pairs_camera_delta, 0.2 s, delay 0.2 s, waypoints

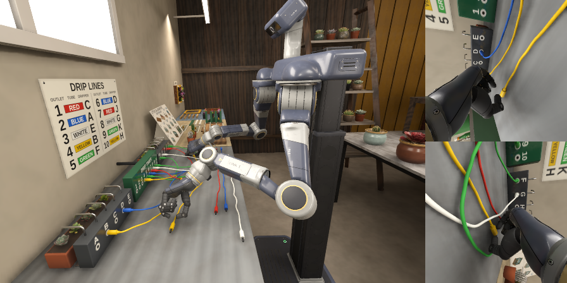R -123 90 1254, -19 55 82, -94 13 -31, 9, tips 17 30 107, 18 64 108, 7 43 74, -10 40 66, -21 39 59. L -131 255 648, -8 92 -39, 99 1 -17, 9, tips 17 -30 107, 18 -64 108, 6 -44 74, -10 -40 66, -21 -39 60. Base. Camera 458, -4 -95 -30

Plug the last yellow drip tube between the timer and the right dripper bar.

R: position x=+6 y=+6 z=-15 rotation rx=+0.3 ry=+1.9 rz=+0.5 grip=+1 thumb thumb_x=+0 thumb_y=+0 thumb_z=+0 index index_x=+0 index_y=+1 index_z=+0 middle middle_x=-1 middle_y=+0 middle_z=+1 ring ring_x=+0 ring_y=+0 ring_z=-1 little little_x=+0 little_y=+1 little_z=-1 | L: position x=-1 y=+19 z=-3 rotation rx=-0.2 ry=-5.8 rz=-2.0 grip=+1 thumb thumb_x=+0 thumb_y=+1 thumb_z=+0 index index_x=+0 index_y=+0 index_z=+0 middle middle_x=+0 middle_y=+0 middle_z=+0 ring ring_x=+0 ring_y=+0 ring_z=+0 little little_x=+0 little_y=+0 little_z=+0 | base forward=+1 left=+0 turn_left=+0.0
